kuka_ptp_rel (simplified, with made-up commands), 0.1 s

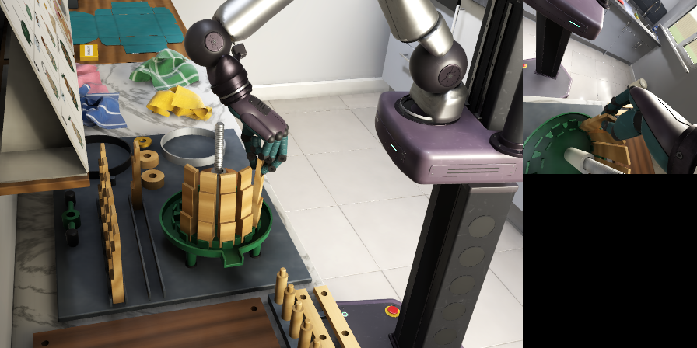R joints -4 39 21 83 14 83 -139, 453 203 199, 6 5 -100, -92 40 -4, 3, tips 16 36 124, 25 54 125, 9 54 125, -10 40 60, -20 38 54. Torso joints 752. Base. Camera 630 1134 791, -16 -83 -54, -99 14 7

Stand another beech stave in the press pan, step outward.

PTP_REL {A1 -0.40, A2 1.07, A3 -0.18, A4 -0.97, A5 -0.31, A6 0.41, A7 0.42}
GRIP(0.0)
